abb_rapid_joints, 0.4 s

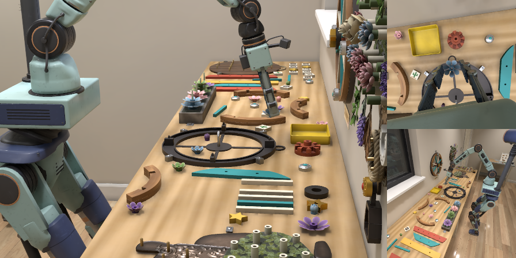R joints -3 38 15 96 -19 33 20, 609 137 928, 26 4 -96, 15 -99 0, 49. Torso joints 372. Base. Camera 650 -1540 1368, -15 95 -29, 99 15 -3
MoveAbsJ [-3.3,37.8,14.5,96.5,-19.3,32.6,20.2], vmax, fine, tool0;
g_MoveTo 48.9;
Set_torso [372.2];
Set_base [0.0,0.0,0.0];

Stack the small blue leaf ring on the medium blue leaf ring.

MoveAbsJ [-16.3,32.4,11.2,104.1,-20.8,31.3,33.6], vmax, fine, tool0;
g_MoveTo 47.1;
Set_base [0.0,-0.2,0.0];
